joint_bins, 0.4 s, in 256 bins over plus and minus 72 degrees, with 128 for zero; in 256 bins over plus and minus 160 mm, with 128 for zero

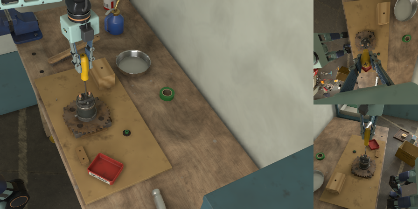R joints -12 9 -7 89 1 82 -94, 469 50 306, 0 0 -100, 98 18 0, 26. Torso joints 356. Camera 225 -786 1125, 35 55 -76, 89 -46 8

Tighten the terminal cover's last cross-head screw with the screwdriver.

135 128 133 128 127 128 62 0 128
